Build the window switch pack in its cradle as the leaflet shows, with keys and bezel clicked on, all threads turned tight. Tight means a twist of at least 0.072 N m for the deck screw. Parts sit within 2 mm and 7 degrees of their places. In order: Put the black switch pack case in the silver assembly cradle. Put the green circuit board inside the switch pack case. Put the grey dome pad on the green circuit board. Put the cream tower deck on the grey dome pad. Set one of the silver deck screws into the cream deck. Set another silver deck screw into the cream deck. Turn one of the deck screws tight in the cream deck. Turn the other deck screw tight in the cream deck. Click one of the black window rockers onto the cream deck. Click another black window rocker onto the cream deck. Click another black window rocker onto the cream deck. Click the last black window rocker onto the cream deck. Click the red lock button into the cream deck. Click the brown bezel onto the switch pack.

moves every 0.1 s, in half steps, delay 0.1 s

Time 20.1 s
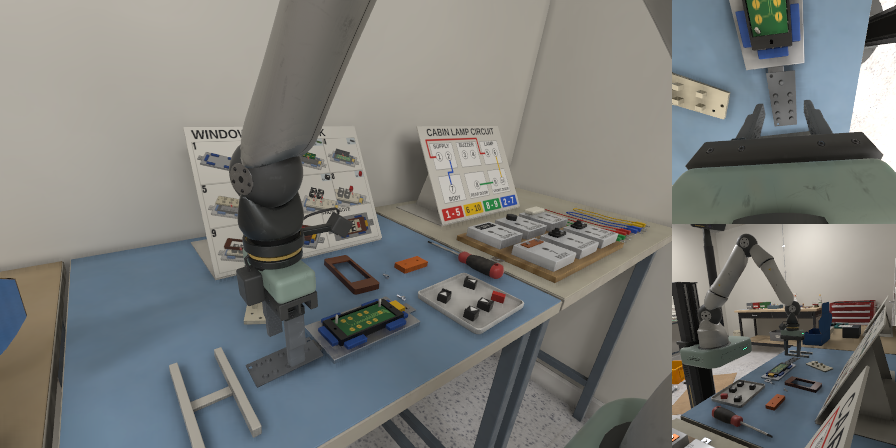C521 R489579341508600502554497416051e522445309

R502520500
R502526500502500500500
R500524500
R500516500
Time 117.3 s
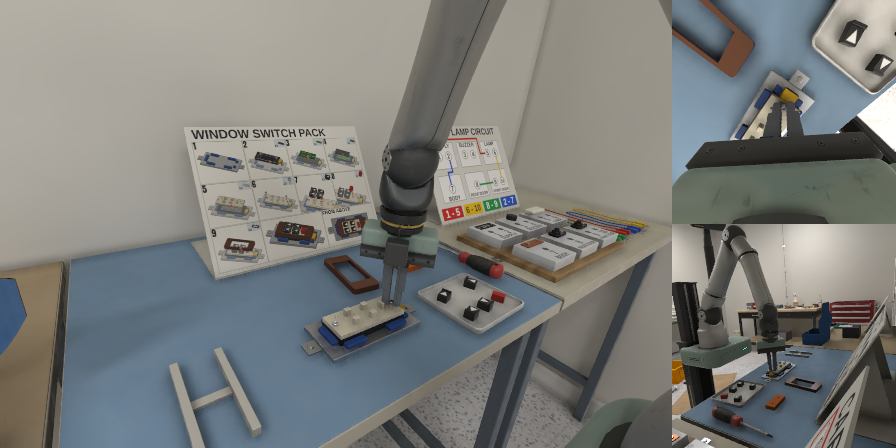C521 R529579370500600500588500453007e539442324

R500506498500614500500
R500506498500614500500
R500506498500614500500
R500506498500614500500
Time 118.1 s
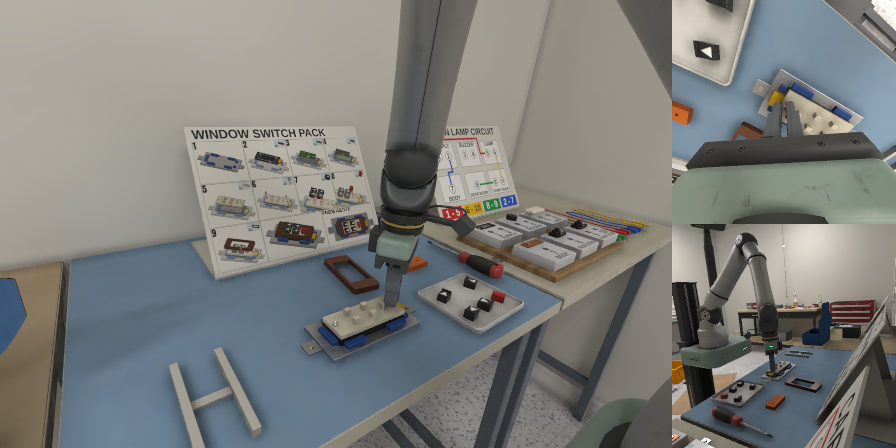C521 R529579370500600500456500410007e525446317

R498506498500506500506
hold
R498502500
hold
hold
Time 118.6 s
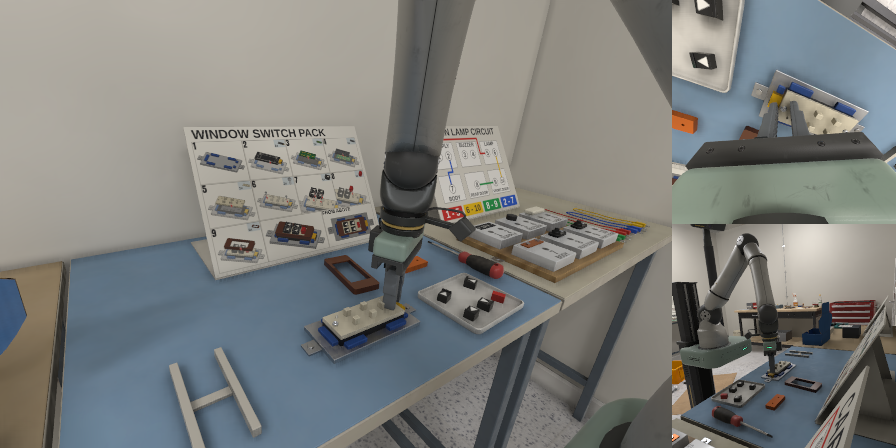C521 R529579369500600500454500411013e525447317

hold
hold
R498498500500456500500
R498492500500408500500
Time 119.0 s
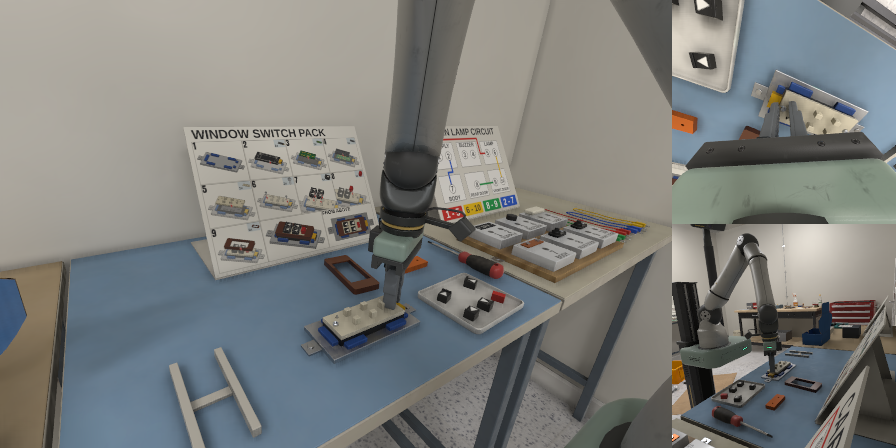C521 R529579369500600500476500403013e526446318

R500492502500392500500
R500496502500390500500
R500500500500390500500
R502500500500390502500
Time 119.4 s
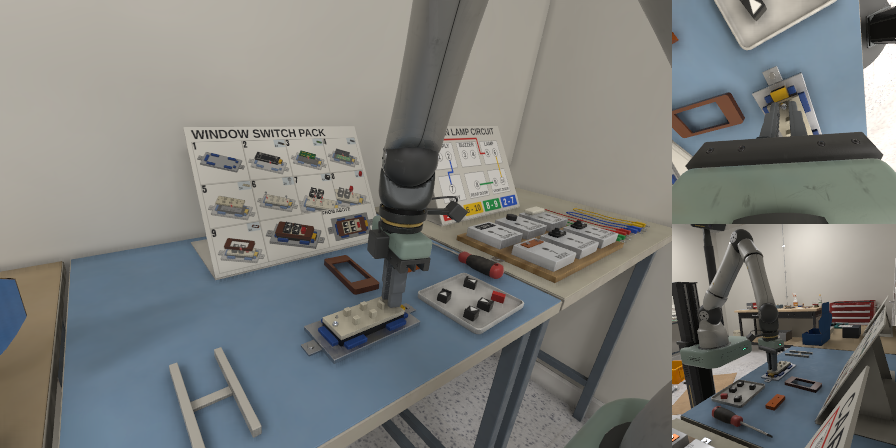C521 R529578369500600500548500412013e534443321

R500500500498390500500
R498500500498390500500
R500502500500390500500
R502500500500390500500
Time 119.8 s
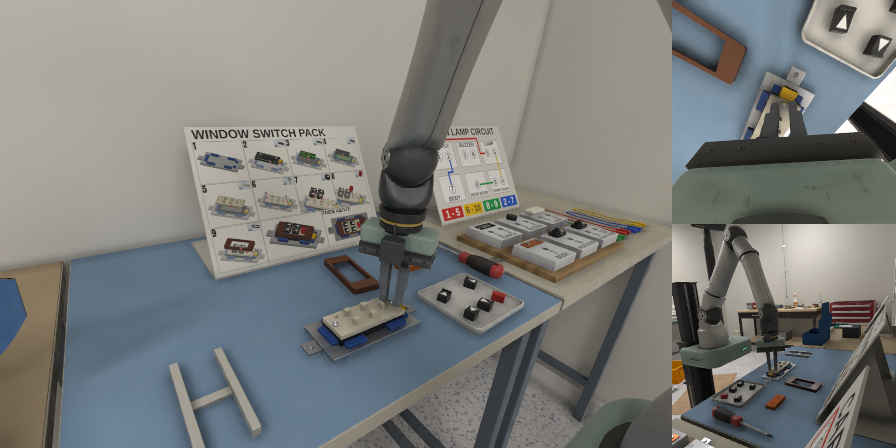C521 R529578370500600500599500488013e541442325

R500500500500390500500
R500500502500392500500
R500500500500390500500
R500500500500390500500
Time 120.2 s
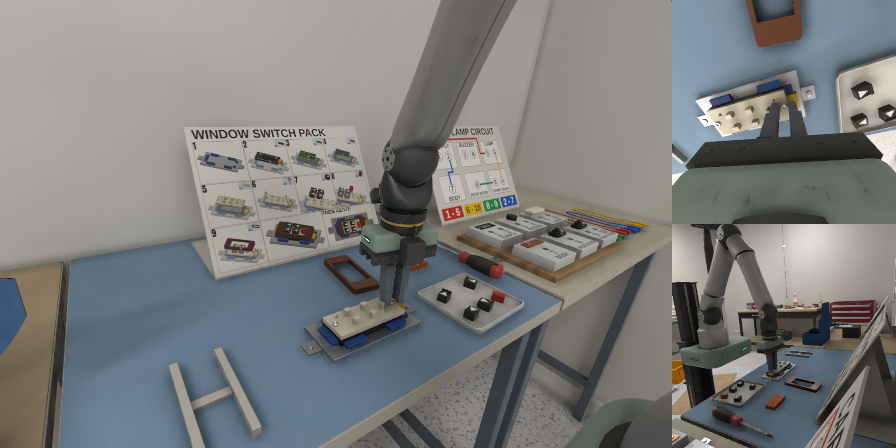C521 R529578369500600500575499566013e548441328

R500500500500390500500
R500500500500390500500
R500500500500390500500
R500500500498392500500
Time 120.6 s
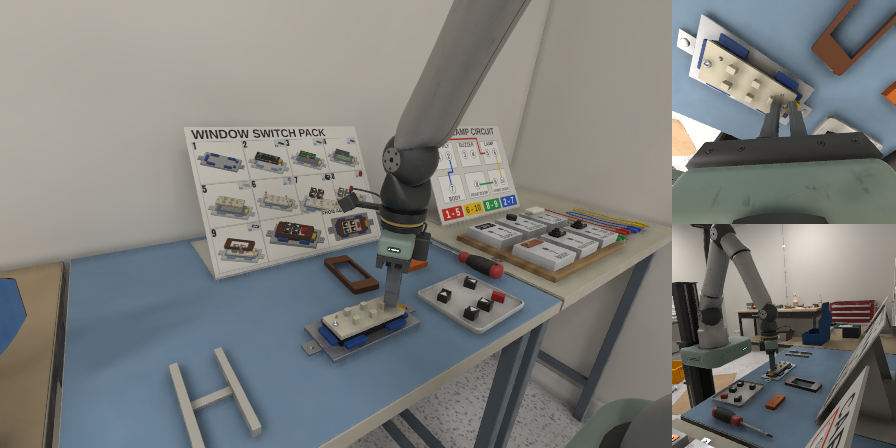C521 R529578370500600501511499599013e555442331

R500500500498392500500
R500500500500390500500
R500502500500390500500
R500502500500390500500
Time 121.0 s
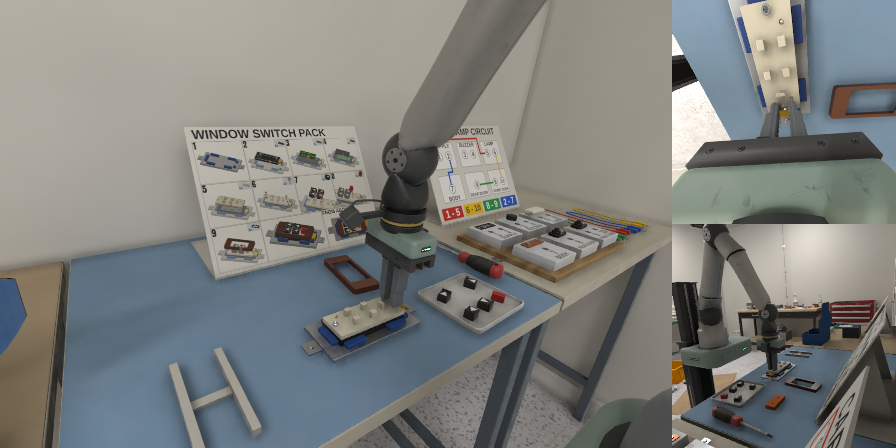C521 R529578369501600500433500574013e562443335

R500504500500390502500
R500508498500398502500
R500510498500436500500
R499510496498478500487
